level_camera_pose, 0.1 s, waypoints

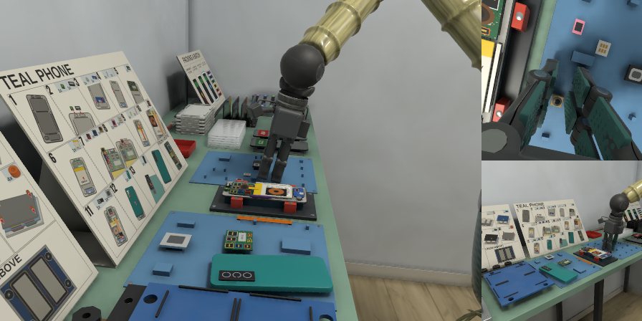R 80 307 806, -20 98 3, 12 0 99, 19. Camera 338, 1 34 94, 100 -4 0
R520577451480598503512500599019

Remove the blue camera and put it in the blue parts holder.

R520575451479598503511500599019
